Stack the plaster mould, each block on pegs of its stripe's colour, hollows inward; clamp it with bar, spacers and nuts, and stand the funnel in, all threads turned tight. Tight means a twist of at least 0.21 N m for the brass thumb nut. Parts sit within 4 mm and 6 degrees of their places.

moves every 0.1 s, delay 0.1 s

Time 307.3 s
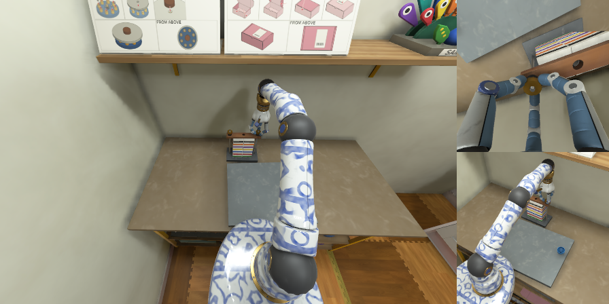C549 R539642411500600500446500584023t500480646i519508646m486512646e546571330

R500499499500556500500
R499499499501557500500t500515493i478494489m514483490
R499499499501557500500t500517492i477492488m516482488
R499499499500557501500t500519491i475490486m518480486
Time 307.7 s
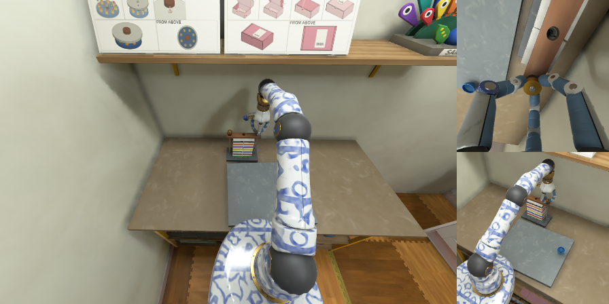C549 R539642411500600500536500593022t500480646i517509646m486512646e541570330

R499499500500557501500
R499499500500556500500
R499499500500556500500t500519490m518479485
R499499500501551500500
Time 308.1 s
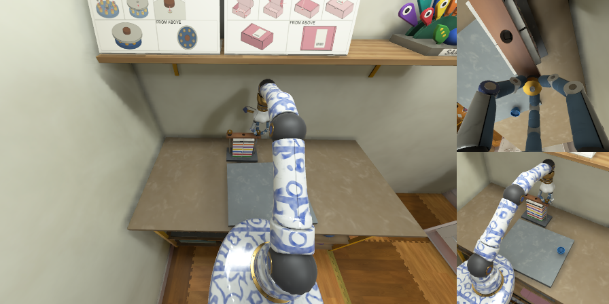C549 R539642411500600500589500546022t500481646i516509646m486512646e538570330

R499499500501543500500
R499499500500526500500i476491486m517477485
hold
R499499500500502500500
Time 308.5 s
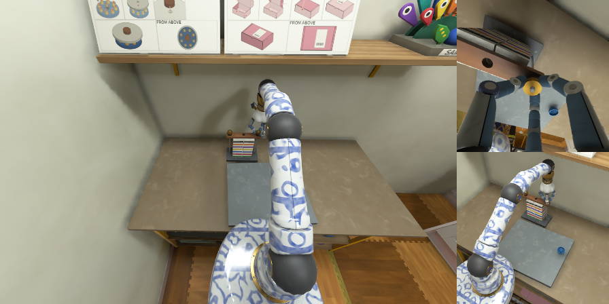C549 R539642411500600500599500487022t500481646i516509646m486512646e536570330

hold
R499499500500502500500m516476485
R499499500500508500500
R499499500500514500500
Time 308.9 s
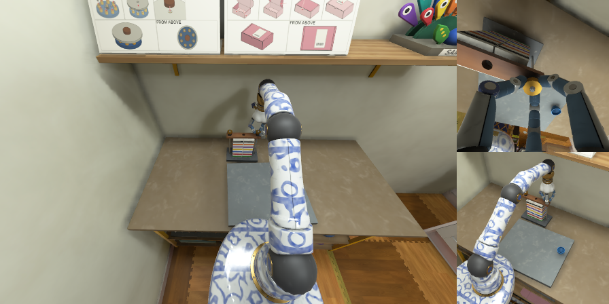C549 R539642411500600500599500486022t500480646i516509646m486512646e536570330

R499499500500511500500
Ri476491487m516475485
hold
hold
